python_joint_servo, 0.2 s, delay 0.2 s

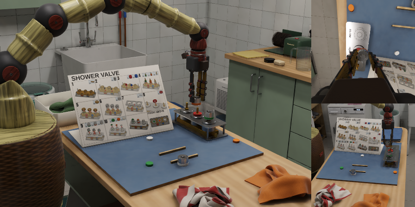R joints -3 46 17 53 0 64 79, 803 36 172, -1 -1 -100, -97 -25 1, 38. Torso joints 329. Base. Camera -146 -1507 755, 42 85 -32, 90 -44 1
arm.servo_j([-0.047, 0.795, 0.303, 0.932, -0.007, 1.111, 1.373])
arm.gripper.move(0.038)
torso.move(0.329)
base.move(0.000, 0.000, 0.000)

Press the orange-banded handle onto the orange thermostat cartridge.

arm.servo_j([-0.066, 0.856, 0.281, 0.874, -0.002, 1.120, 1.390])
arm.gripper.move(0.028)
